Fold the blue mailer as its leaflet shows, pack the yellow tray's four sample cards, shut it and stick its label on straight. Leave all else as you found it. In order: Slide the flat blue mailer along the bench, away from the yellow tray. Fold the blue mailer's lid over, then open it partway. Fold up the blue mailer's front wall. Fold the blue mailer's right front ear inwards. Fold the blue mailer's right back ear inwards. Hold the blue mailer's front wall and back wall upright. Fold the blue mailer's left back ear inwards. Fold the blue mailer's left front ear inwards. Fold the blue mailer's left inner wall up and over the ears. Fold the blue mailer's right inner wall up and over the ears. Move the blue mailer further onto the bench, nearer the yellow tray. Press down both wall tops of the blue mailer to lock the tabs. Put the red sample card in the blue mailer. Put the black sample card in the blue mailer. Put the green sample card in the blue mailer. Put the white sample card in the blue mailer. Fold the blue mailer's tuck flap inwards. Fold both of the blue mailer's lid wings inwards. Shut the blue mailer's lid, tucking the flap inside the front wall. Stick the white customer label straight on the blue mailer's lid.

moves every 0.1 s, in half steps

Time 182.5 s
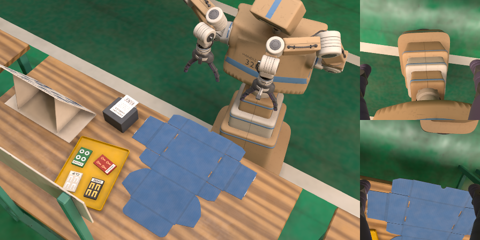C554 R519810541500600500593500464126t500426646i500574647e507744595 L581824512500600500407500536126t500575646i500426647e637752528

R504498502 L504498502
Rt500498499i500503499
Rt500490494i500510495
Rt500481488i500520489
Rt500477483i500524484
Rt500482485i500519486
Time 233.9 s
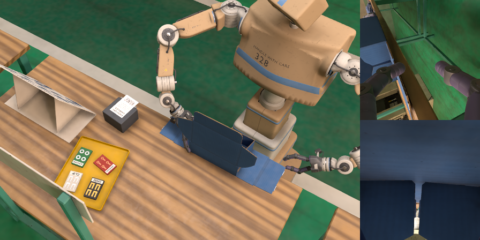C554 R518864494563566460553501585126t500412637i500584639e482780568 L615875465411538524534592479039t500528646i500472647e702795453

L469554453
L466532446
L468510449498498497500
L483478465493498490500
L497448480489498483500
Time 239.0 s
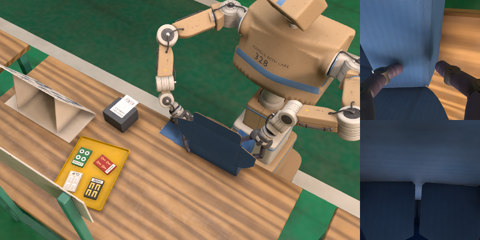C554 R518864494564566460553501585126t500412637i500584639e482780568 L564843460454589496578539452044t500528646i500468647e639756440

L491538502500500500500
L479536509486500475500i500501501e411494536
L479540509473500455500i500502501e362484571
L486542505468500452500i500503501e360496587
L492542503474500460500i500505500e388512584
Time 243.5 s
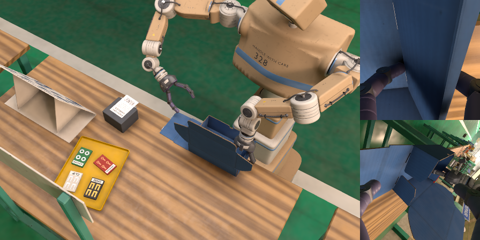C554 R501843529566542437557418505094t500441647i500551647e480776613 L561862460494597475584491447039t500528646i500473646e607764461

R497538558540552447500t500507499i500488500 Li500497502
R496548554529538462500t500507500i500488500
R497570545515520481500t500508500i500488500
R494590535t500509500i500488500
R491604517t500509500i500489500
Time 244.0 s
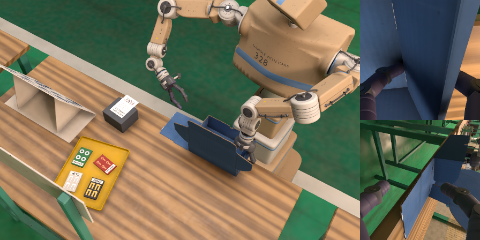C554 R498862541560539430534408479064t500453646i500534647e483783619 L562862460494597475584491447039t500528646i500472646e607764461

R490606500t500509500i500495500
R489592479501502502500t500509500i500496500
R481572459t500511500 Li500497503
R470548442t500512500
R464524434t500506499i500489497
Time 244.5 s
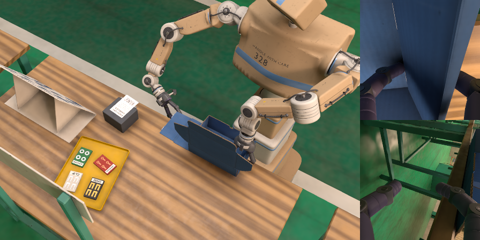C554 R492883531560538430534408479042t500469646i500528647e487804602 L561862460494597475584491447039t500528646i500472646e607764461

R469496453504500505500t500504500i500499500
R477472477506500511500
R482442493510502520500
R489416499516502528500i500503500e454374538
R494408499520500530500e469374542
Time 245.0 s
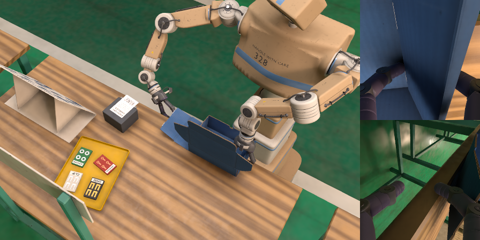C554 R486871527552554433547417470039t500471646i500527646e481790601 L561862460494597475584491447039t500528646i500473646e607764461

R498410494523500533500i500502500e484398538
R500418480527496535500e495424519 Li500496503
R498424464530494535500
R496432455528494534500i500502501
R498432448530494535500
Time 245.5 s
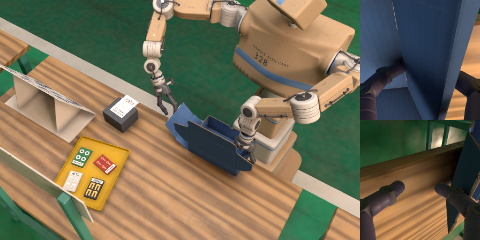C554 R484852520531581451571446455040t500471646i500528647e478769603 L561862460494597475584491447039t500528646i500472647e607764461

R506436445528496534500i500502500
R514436443527498532500i500502500
R524438446524498532500
R535444453521498527500
R550448457518500527500
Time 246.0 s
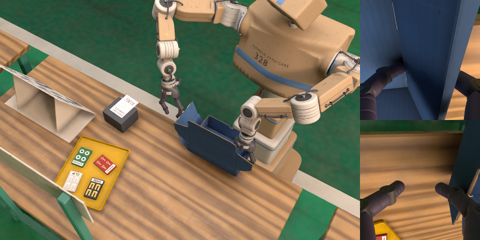C554 R488837507507595471582478448040t500471646i500528647e479754582 L561862460494597475584491447039t500528646i500472647e607764461

R561452458517500525500
R565464457513500520500e545454405
R570476456512500516500e550462408 Li500495503
R568486458510500513500e555470414
R565490460507500510500
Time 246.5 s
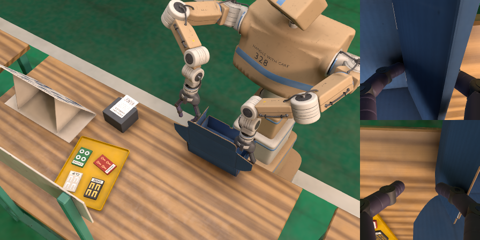C554 R505830497491598481585498447040t500471646i500528647e491743558 L562862460494597475584491447039t500528646i500472647e607764461

R543494477
R518496491501500502500
Li500496502
Ri500501500
R503498500
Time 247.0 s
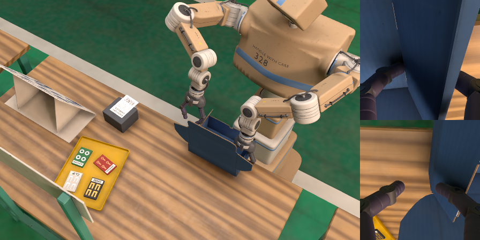C554 R508830495489598483584500446040t500471646i500528647e496742552 L561862460494597475584491447039t500528646i500472646e607764461

R506500498497500500500
R523510490490500493500
R538522484479500486500
R535530486476502478500
R525534490475502474500
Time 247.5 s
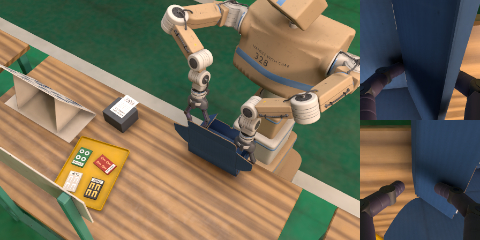C554 R514835491501595468583481447039t500471646i500527646e491748556 L562862460494597475584491447039t500528646i500472646e607764461

R510542497476500468500
R498548501477500467500
R500544497i500503501 Li500496503
R509538488498500501500e505520481
R518540484518498527500i500500501 Li500495503
